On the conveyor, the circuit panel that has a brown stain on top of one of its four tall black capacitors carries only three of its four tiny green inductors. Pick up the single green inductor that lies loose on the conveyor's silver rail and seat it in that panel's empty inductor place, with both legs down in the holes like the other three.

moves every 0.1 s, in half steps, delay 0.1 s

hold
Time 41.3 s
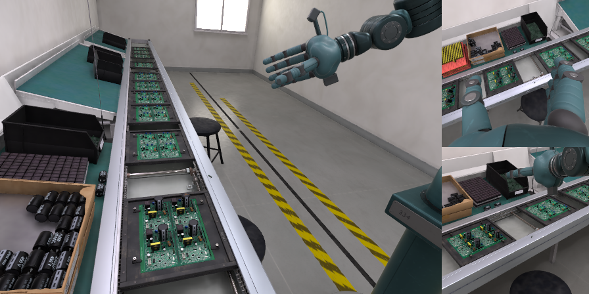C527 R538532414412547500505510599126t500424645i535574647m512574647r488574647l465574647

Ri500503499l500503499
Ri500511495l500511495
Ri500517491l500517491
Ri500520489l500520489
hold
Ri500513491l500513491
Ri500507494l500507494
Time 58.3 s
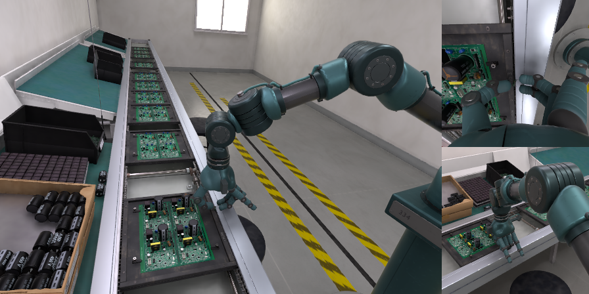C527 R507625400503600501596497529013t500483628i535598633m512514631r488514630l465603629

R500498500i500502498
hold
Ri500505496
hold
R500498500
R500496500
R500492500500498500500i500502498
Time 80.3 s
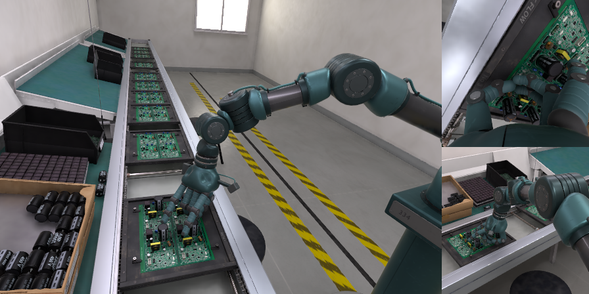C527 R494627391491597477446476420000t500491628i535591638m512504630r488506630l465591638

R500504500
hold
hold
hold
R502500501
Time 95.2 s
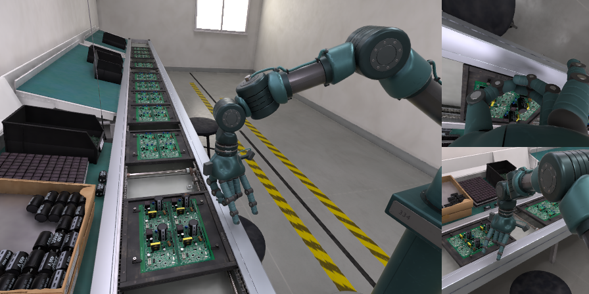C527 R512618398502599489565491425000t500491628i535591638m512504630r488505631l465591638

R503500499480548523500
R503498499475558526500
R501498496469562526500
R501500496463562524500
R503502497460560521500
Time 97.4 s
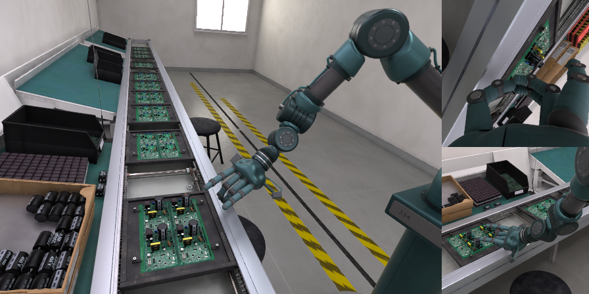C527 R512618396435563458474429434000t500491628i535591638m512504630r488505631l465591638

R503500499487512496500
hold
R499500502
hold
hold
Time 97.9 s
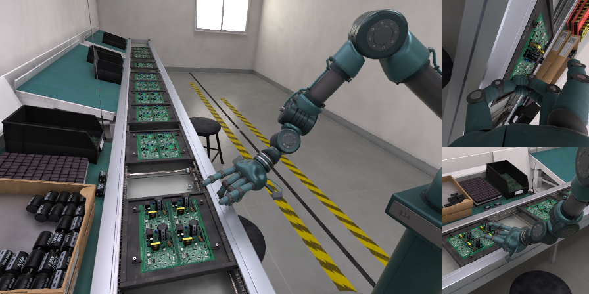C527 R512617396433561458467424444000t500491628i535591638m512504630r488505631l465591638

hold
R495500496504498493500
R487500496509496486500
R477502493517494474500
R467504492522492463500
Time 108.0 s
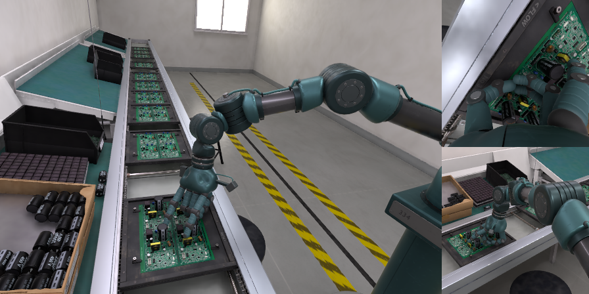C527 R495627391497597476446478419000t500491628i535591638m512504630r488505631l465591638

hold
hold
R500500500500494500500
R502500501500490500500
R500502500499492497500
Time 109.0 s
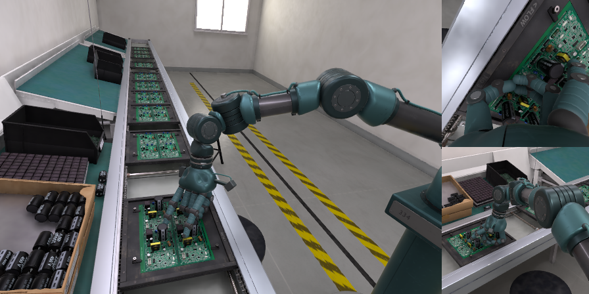C527 R495627391500597475446479419000t500491628i535591638m512504630r488505630l465591638

hold
hold
R500502500
hold
hold
hold
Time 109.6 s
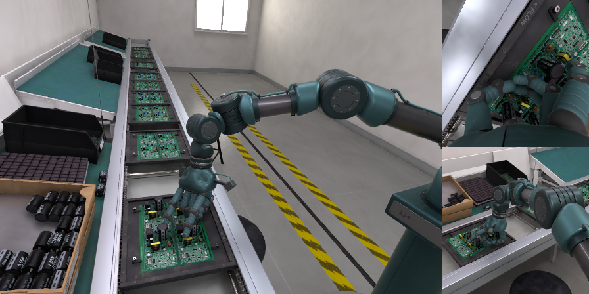C527 R495627391500597475445479419000t500491628i535591638m512504630r488505630l465591638

Rr500499500
R500500500t500499500r500499500
Rm500501500r500501500
hold
Rt500498500m500502500r500502500
Rt500498500m500502500r500502500
Rt500494500i500501500m500506500r500507500l500501500
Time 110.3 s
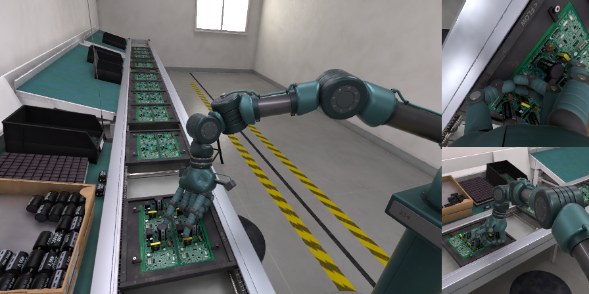C527 R495627391500597475445479419000t500490628i535591638m512505630r488506630l465591638

Rt500493500i500506496m500508500r500508500l500506496
Rt500495500i500508494l500508494
Ri500508493m500505501
Rt500498500i500507495
Rt500498500
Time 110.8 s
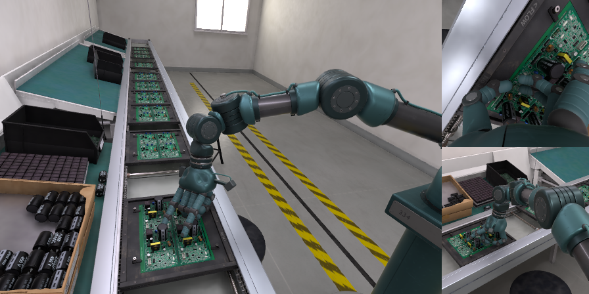C527 R495627391500597475445479419010t500485628i535599632m512513630r488514631l465596635

Ri500503498l500504497
Rt500499501
Rl500504497
Rt500500501l500504496
hold
Rl500503497
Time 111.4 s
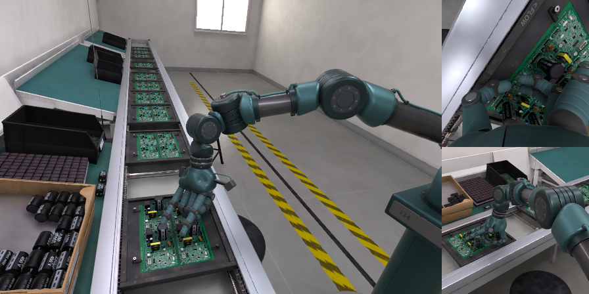C527 R495627391500597475445479419012t500484628i535603629m512514631r488514631l465600631

R500498500l500503498
R500494500499502502500
R502480501500502506500l500503497
R506468502501504511500
R509456505501512515500
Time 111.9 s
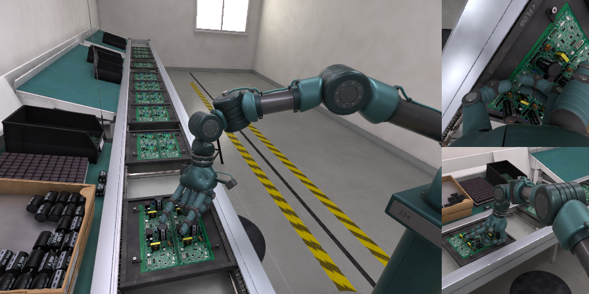C527 R495625391497597475445478419012t500484629i535603629m512514631r488514631l465602630

R514456509501524517500
R518464510501542511500
R520476511497560503500
R520486509494572498500
R520490509490578497500
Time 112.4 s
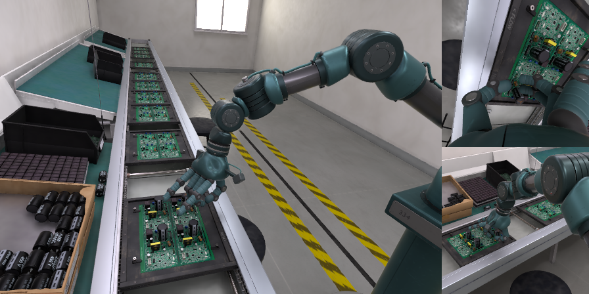C527 R499616393481596478423472443012t500484629i535603629m512514631r488514631l465603629

R521494507489580496500
R520494509487580496500
R521494507484580497500
R520494509484580497500
R520494509484576499500
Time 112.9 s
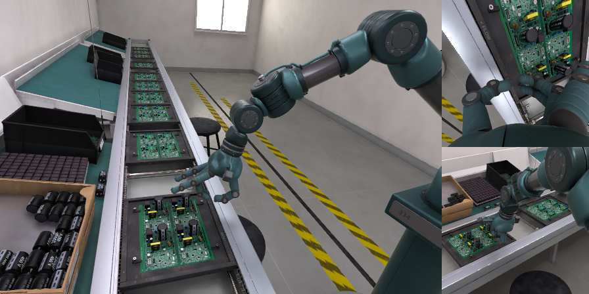C527 R504615395471594484404472509012t500484629i535603629m512514631r488514631l465603629

R518496508483570501500
R513496506487554502500
R508498502492534499500
R504498501496518499500
R502498501498506499500
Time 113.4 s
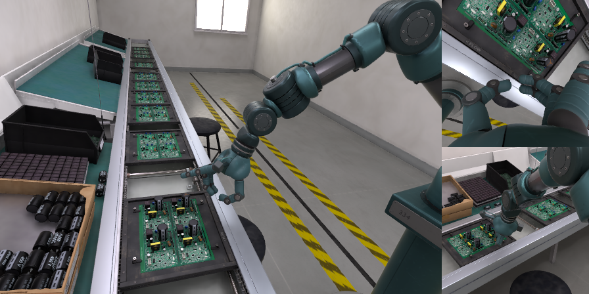C527 R507614397464593489420476555012t500484629i535603629m512514631r488514631l465603629

hold
R500500500
hold
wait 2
R497502497503488499500
R495502496507472498500
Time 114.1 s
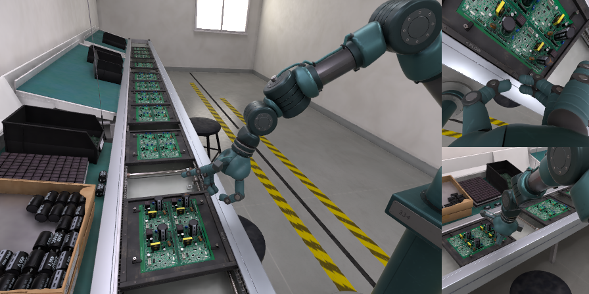C527 R507613397464593489420476555012t500484629i535603629m512514631r488514631l465603629

R489504494513450498500
R485504493515434499500
R482506492516422497500
R482504492515418499500
R482504490515416500500
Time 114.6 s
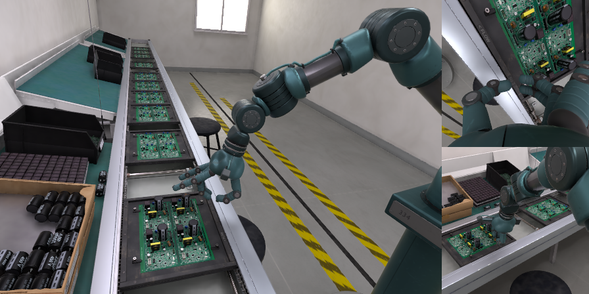C527 R504615395475595483403474498012t500484629i535603629m512514631r488514631l465603629

R482506490512418502500
R482506492508418501500
R482506492506418502500
R482510490505424504500
R482516490503436505500
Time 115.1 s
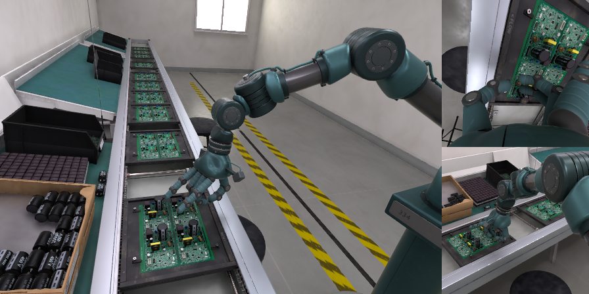C527 R500616393486597478425475439012t500484629i535603629m512514631r488514631l465603629

R480524489501458503500
R480530491499480502500
R484532491500492500500
R489530494
R493526496
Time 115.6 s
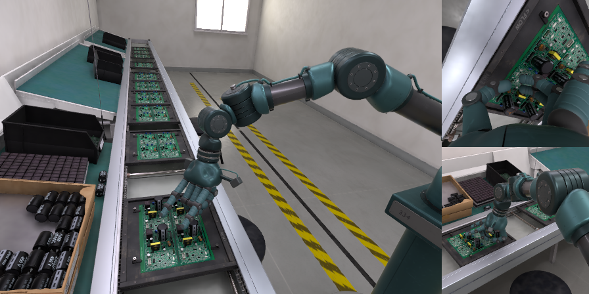C527 R496622390491597476445475421012t500484629i535603629m512514631r488514631l465603629

R497520497
R498510499
R498506499
R496502499
hold
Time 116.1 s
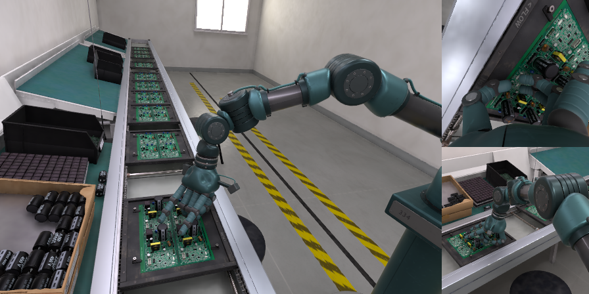C527 R495626390491597476444475421012t500484629i535603629m512514631r488514631l465603629

R498500499
R498500499
hold
hold
hold
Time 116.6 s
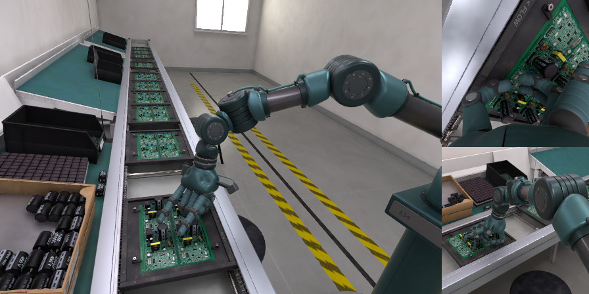C527 R494626389491597476444475421012t500484629i535603629m512514631r488514631l465603629

hold
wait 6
R500498500
hold
hold
R498500499
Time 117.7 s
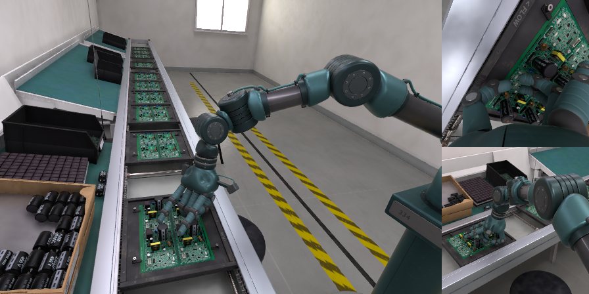C527 R494626389491597476444475421012t500484629i535603629m512514631r488514631l465603629

hold
hold
hold
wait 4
Rt500500499
hold
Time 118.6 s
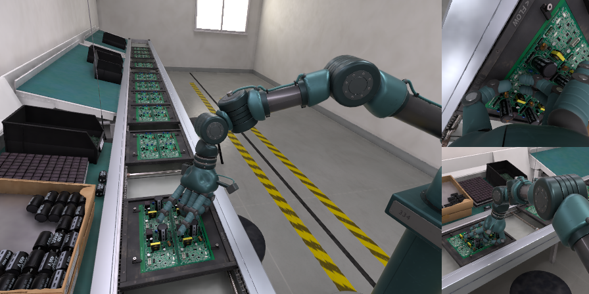C527 R494626389491597476444475421012t500484629i535603629m512514631r488514631l465603629

hold
hold
hold
R502500501t500501500
R503498503
hold
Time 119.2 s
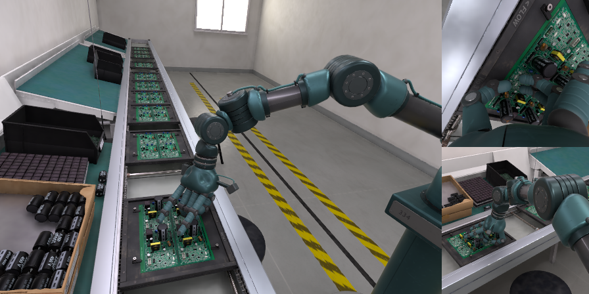C527 R494626389491597476444475421012t500484628i535603629m512514631r488514631l465603629

R501498503
R502500501
hold
Rt500500501
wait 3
R500498500503500499500
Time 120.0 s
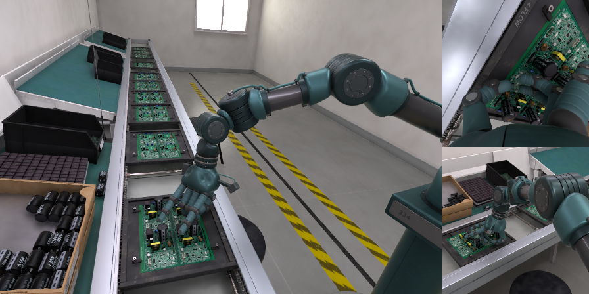C527 R495625390491597476444475421011t500484629i535603629m512514631r488514631l465603629

R499496497505500497500
R493494496509500497500
R490496493509500497500
R488500492512500495500
R489502494512500495500
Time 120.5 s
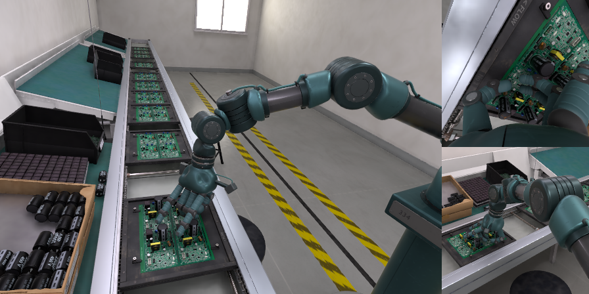C527 R493625389493598481444481419011t500484629i535603629m512514631r488514631l465603629

R491504495
hold
R498502499
R500504500
hold
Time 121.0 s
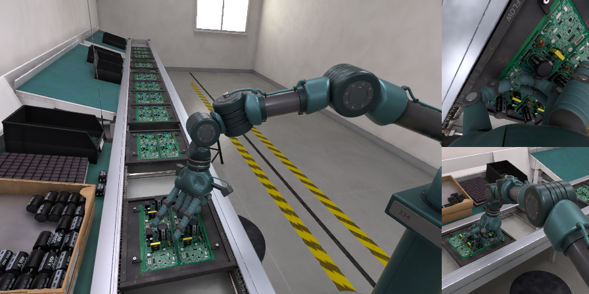C527 R492625388495599486444485419011t500484629i535603629m512514631r488514631l465603629

hold
R499504502t500499500
hold
hold
R500504500
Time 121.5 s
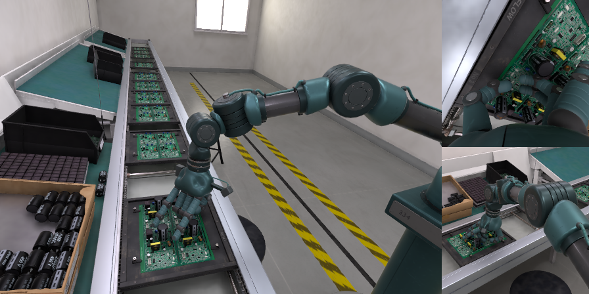C527 R492626389495599486444486419011t500484628i535603629m512514631r488514631l465603629

hold
Rt500498501
hold
hold
hold
